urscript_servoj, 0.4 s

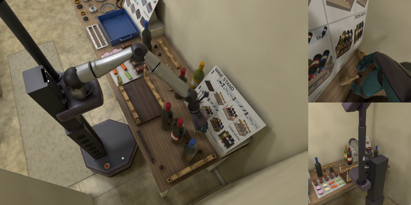R joints 8 79 -52 61 31 32 44, 598 -427 128, 0 0 -100, 13 -99 0, 42, tips 15 18 124, 24 75 125, 6 75 125, -10 41 66, -21 39 60. Torso joints 872. Base. Camera 165 -731 1255, 20 44 -87, 89 -45 -2
servoj([0.1445, 1.3864, -0.8995, 1.0611, 0.5434, 0.5630, 0.7751])
rq_move(144)
set_thumb([0.015, 0.018, 0.124])
set_index([0.024, 0.075, 0.125])
set_middle([0.006, 0.075, 0.125])
set_ring([-0.010, 0.041, 0.066])
set_little([-0.021, 0.039, 0.060])
set_torso([0.872])
set_base([0.000, 0.000, 0.0000])

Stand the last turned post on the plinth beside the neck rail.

servoj([0.1686, 1.4913, -0.8833, 0.9994, 0.5544, 0.5187, 0.8253])
rq_move(145)
